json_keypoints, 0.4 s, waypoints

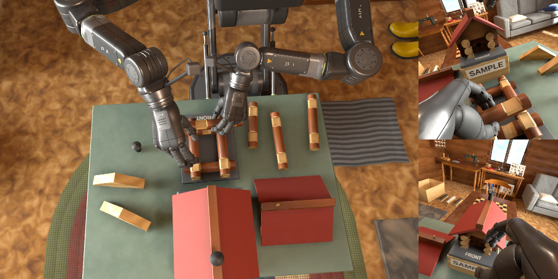R 575 -235 1063, 16 43 -89, 99 -9 14, 45, tips 15 17 124, 23 77 125, 6 76 125, -10 41 66, -21 39 59. L 438 -167 891, 7 -41 -91, -100 -4 -6, 24, tips 15 -26 124, 24 -65 125, 6 -65 125, -10 -43 56, -22 -41 51. Base. Camera 854 -219 1850, -36 3 -93, 7 100 0
{"right": {"points": [555.5, -286.2, 1169.5, 542.9, -231.7, 1058.5, 606.8, -237.5, 1067.3], "thumb": [15.2, 16.9, 124.3], "index": [23.5, 76.9, 125.2], "middle": [5.9, 76.3, 125.2], "ring": [-9.7, 40.7, 65.6], "little": [-21.0, 39.1, 59.3]}, "left": {"points": [428.8, -117.2, 999.7, 415.6, -167.7, 889.4, 459.5, -165.7, 892.0], "thumb": [15.5, -26.3, 124.1], "index": [24.2, -65.4, 125.4], "middle": [6.4, -65.4, 125.2], "ring": [-10.0, -43.2, 55.6], "little": [-21.8, -41.4, 50.9]}, "base": [0.0, 0.0, 0.000]}

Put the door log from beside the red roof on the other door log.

{"right": {"points": [544.2, -311.9, 1188.0, 543.5, -291.9, 1065.4, 605.9, -293.2, 1081.7], "thumb": [15.3, 17.0, 124.3], "index": [23.5, 77.1, 125.2], "middle": [5.8, 76.4, 125.2], "little": [-21.6, 39.4, 59.1]}, "left": {"points": [411.5, -159.0, 982.1, 409.6, -196.2, 867.1, 438.8, -195.6, 870.2], "thumb": [17.5, -44.4, 119.0], "index": [22.9, -56.8, 123.1], "middle": [5.7, -57.2, 122.2], "ring": [-10.2, -43.5, 55.3], "little": [-21.4, -41.4, 50.9]}}
